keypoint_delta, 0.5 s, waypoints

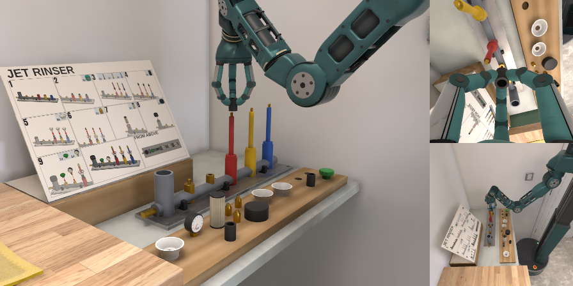R 47 151 1042, 1 100 -1, 1 -1 -100, 16, tips 0 -15 151, 15 8 151, -15 9 152. Base. Camera 382, 0 25 97, 100 0 0

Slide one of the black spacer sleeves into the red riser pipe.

R499504531500500487497500517t500510495i486494493m515491491 B500500500
